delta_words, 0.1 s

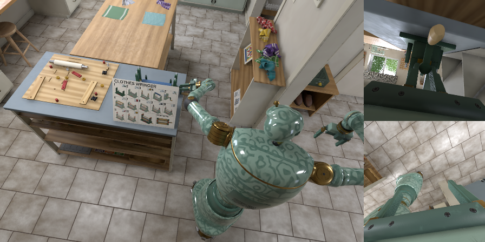R 899 946 528, 1 100 0, 92 0 -39, 110. L 95 1136 1026, -93 35 12, -13 0 -99, 25. Base. Camera 1219, 7 84 54, 100 -9 0

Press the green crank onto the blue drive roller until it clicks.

R right 0 L left 6 tipaway 0 close 25 B500500500
